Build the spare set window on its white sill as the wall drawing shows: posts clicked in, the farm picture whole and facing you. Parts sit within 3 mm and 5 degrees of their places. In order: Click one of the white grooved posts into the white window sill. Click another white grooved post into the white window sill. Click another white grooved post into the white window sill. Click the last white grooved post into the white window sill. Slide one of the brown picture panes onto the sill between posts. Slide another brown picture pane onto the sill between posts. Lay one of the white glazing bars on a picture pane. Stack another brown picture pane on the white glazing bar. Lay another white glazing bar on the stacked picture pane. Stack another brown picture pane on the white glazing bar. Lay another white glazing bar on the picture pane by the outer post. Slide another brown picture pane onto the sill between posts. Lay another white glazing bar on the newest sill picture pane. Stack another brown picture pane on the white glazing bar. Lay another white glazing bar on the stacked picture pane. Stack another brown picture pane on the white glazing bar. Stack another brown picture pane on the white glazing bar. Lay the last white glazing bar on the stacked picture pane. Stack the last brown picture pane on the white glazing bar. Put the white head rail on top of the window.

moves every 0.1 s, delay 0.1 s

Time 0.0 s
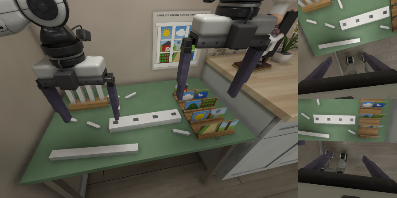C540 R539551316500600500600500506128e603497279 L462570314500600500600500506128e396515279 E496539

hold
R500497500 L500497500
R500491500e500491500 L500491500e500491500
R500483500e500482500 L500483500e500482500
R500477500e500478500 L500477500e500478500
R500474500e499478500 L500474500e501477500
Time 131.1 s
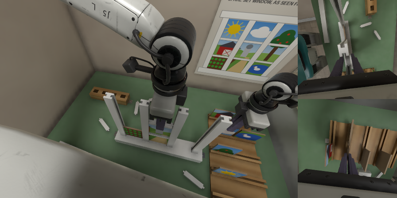C553 R589628307500600500475500403005e623525249 L512593298500600500525499597031e444498315 E518553

R500451500 L503484522500495500500
R499448499 L504489535500492500500
R496448500e498476493 L504502544500490500500
R492449500 L503514547500489500500
R487450498 L500525545500490500500
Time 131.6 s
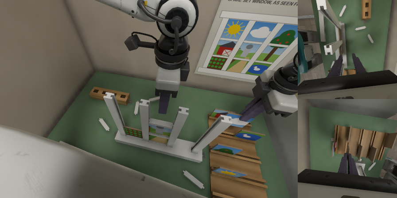C553 R588600308500600501475501403005e623513243 L514589315501600500512500599040e442502317 E518553

R482451497 L499531543501490500500e506517507
R476454497 L499535540501491500500
R471458496 L499537538501492500500
R465463495e484477508 L498539536501492500500
R460467495 L498539536501491500500
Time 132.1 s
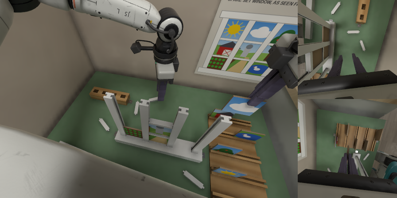C553 R576575306500600501475501403005e618501245 L514607337500600499494501600040e446514322 E518553

R457471494 L498539536501492500500
R455475494 L498539535501492500500
R453477494 L499539534501492499500
R452478494e472481514 L500539531501492499500
R453479494e469480512 L499535524501493499500
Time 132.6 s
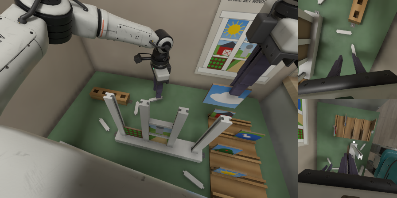C553 R551560303500600500475500403005e604491252 L512628356500600499478501598040e454532323 E518553

R453479494 L500529516501495500500
R452480493 L501520508501497500500
R452482493 L501513502
R453487494 L501506500
R456493494
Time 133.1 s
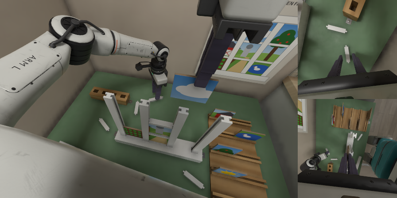C553 R525549299500600500475500403005e586483259 L512640362500600499471501596040e458540323 E518553

R467503496e475495507
R480512498
R492514499
R498512500
R500506500
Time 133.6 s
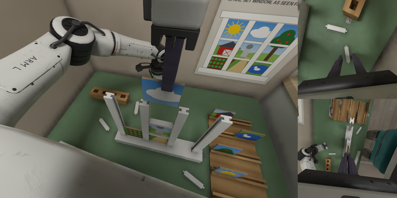C553 R512553298500600500475500403005e578482262 L513640362500600500472500596040e458540323 E518553

hold
hold
R502497500
R504495499
R506497498
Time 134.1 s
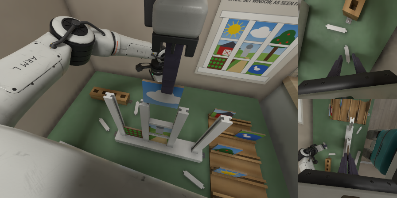C553 R513553297500600500475500403005e579482262 L513640362500600500472500596040e458540323 E518553

R507501498499500500500
R505502499
hold
hold
hold
R500501500
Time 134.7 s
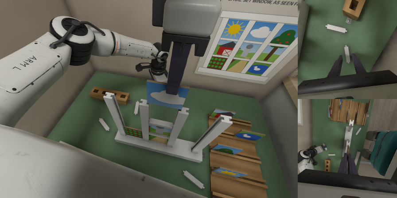C553 R515553297500600499475499403005e581482262 L513640362500600500472500596040e458540323 E518553

R499502501500499500500
R499504500
R500505500
R500506500
R500505500
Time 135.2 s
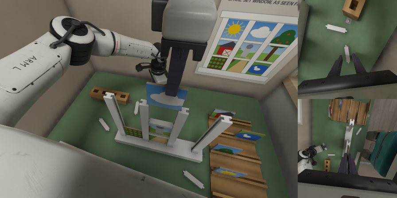C553 R515555297500600499476499403005e581483262 L513640362500600500472500596040e458540323 E518553

R500503500
hold
hold
R500507500
R500517500 L500501500
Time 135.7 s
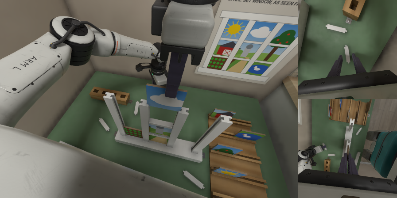C553 R515557297500600499476499403005e581484263 L513640362500600500472500596040e458540323 E518553

R500530500 L500506500
R500539500e501510508 L500511500
R500538500e500509508 L500516501
R500531500500500501514 L500519500500500500460
R500520500 L500515500
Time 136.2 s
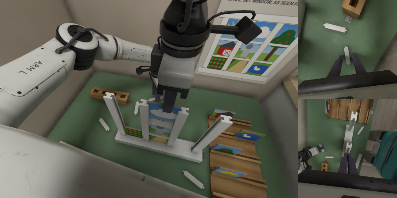C553 R515575297500600499476499403005e581489267 L513647362500600499471501596040e460545322 E518553

R500512499500500500500 L500509500
L500504500
R500501500
hold
hold
hold
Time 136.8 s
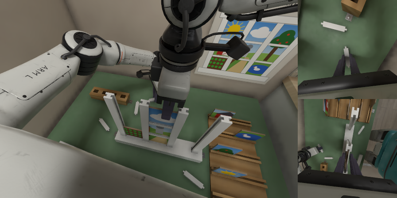C553 R515579297500600499476499403019e581491268 L513649362500600500472500596017e461546321 E518553

hold
R500492500 L500494500
R501483500 L500488500500501500500
R506472499 L502482499500503500500
R515465496500500500521 L505477496500506500500
R531469492 L511467491500511500500
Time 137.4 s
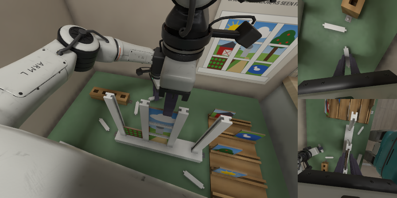C553 R517569296500600499476499403019e585487264 L513643362500600500475500597017e459541322 E518553

R544478489e536493472 L516459487500514500500
R546488489500501499500 L520455485500515500500
R541495489500501499500 L521454484499516500500
R529499492 L521453484499516501500e509471495
R518500496 L522454483499516501500
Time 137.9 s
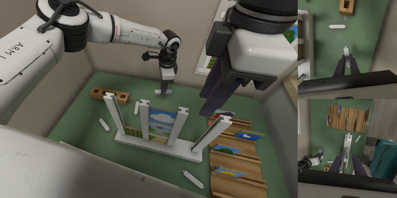C553 R538561291499600500475500403040e603487250 L523620354500600500502500600017e460526322 E518553

R508500498 L522454482499516500500
L522454483500516500500
R500500500 L522454483500516500500
L522455483499516500500
L522455483499516500500
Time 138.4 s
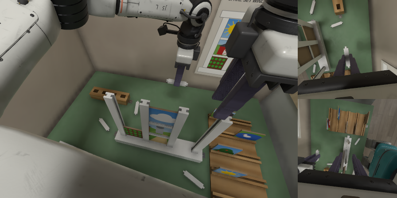C553 R541561290500600500475500403040e604487249 L535594345500600500532500595017e466514318 E518553

L522455483500515500500
L522454484500515500500
L522455484500516500500
L520460485500514500500
L516467487500511500500
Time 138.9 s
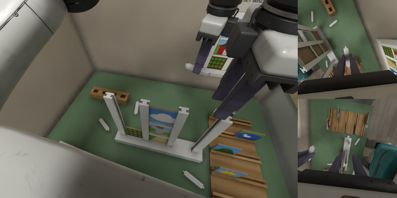C553 R541561290500600500475500403040e604487249 L547569336500600500559500581017e477505310 E518553

L511477491500508500500
L507486495500505500500
hold
L501499500
hold
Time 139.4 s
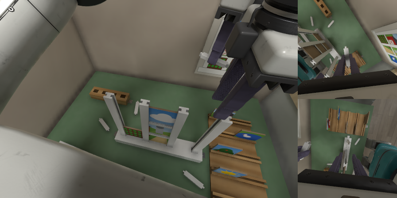C553 R541561290500600500475500403040e604487249 L551560332500600500567500574017e481503307 E518553

hold
B499500501
B495500508
B488500521
B480499536
R498499499 L498498499 B472499549
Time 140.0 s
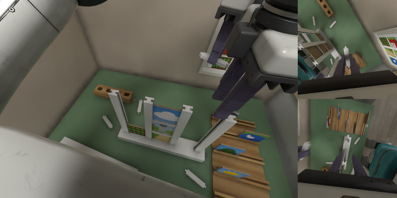C553 R541561290500600500475500403040e604487249 L551560332500600500567500574017e481503306 E518553

R498499500 L498499500 B466498559
B462498566
B460498570
B460498570
B461497567
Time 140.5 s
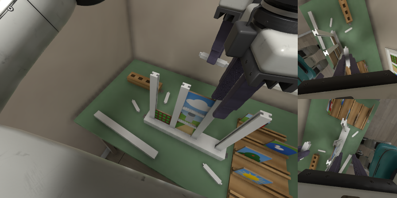C553 R541560290500600500475500403040e604487250 L551560332501600500567500574017e481503307 E518553

B465497561
B471498552
B478499540
R501501501 L501500501500500501500 B486500526
L501500500 B494500511
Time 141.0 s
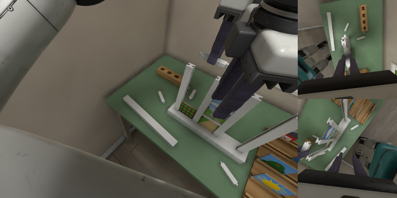C553 R541560290500600500475500403040e604487250 L551560332500600500567500574017e481503307 E518553

R502500500 L502501500
hold
hold
R499500500
hold
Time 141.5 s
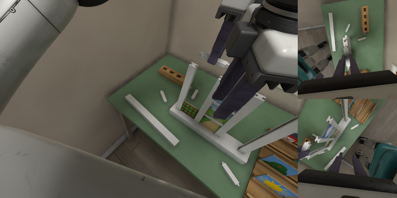C553 R541560290500600500475500403040e604487249 L551560332500600500567500574017e482503306 E518553

hold
E498500
E483500
E455500
E422500
E396500
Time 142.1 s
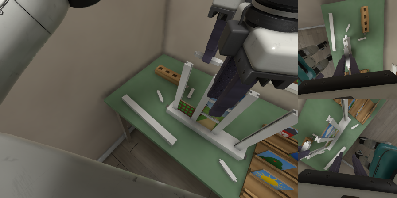C553 R535560294500600500486500401040e601487260 L540560337500600500559500581017e474503304 E512553

E387500
E397500
E426500
hold
hold
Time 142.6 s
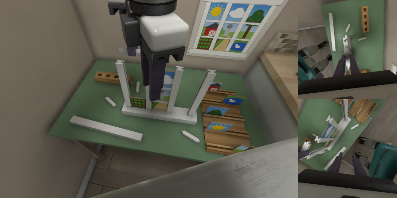C553 R499560302500600500537500407040e574487306 L483560342500600500511500599017e442503280 E482553

hold
hold
hold
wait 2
R499503502501498499500
R497507504503495498500
